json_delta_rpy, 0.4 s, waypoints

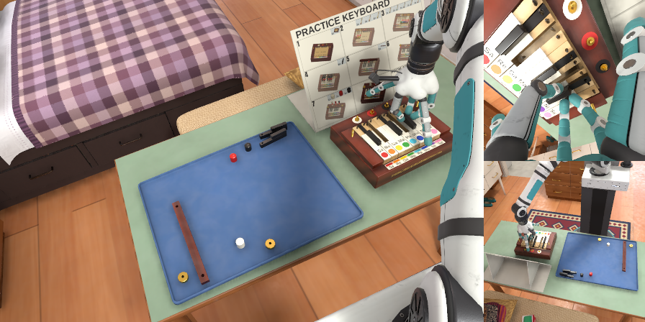R 585 -389 92, -3 1 -100, 6 -100 -1, 17, tips 0 -16 147, 112 -36 130, 9 13 147, -10 14 147, -112 -37 130. Base. Camera 46 195 826, 63 -14 -77, -36 -92 -13

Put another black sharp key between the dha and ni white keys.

{"arm": {"position": {"x": -0.4, "y": 3.7, "z": 12.8}, "rotation": {"roll": 0.0, "pitch": -0.4, "yaw": 0.0}, "thumb": {"thumb_x": 0.0, "thumb_y": 0.1, "thumb_z": 0.0}, "index": {"index_x": 0.7, "index_y": -0.3, "index_z": -0.9}, "middle": {"middle_x": 0.4, "middle_y": 0.5, "middle_z": 0.1}, "ring": {"ring_x": -0.6, "ring_y": -0.2, "ring_z": 0.1}, "little": {"little_x": 0.4, "little_y": 0.2, "little_z": 0.3}}, "base": {"forward": 0.0, "left": -0.1, "turn_left": 0.0}}
